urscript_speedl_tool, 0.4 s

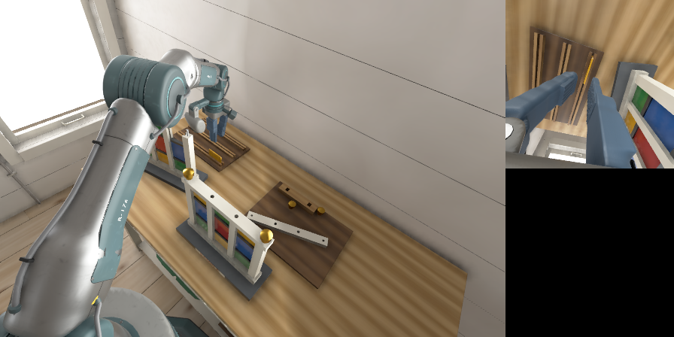R -82 618 721, 0 100 0, -63 0 -78, 22. Base. Camera 1500, 8 73 68, 99 -11 0

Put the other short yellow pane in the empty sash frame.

speedl(in_tool([0.001, 0.000, 0.086, 0.00, 0.01, 0.05]), a=5)
rq_move(193)
set_base([0.000, 0.000, 0.000])
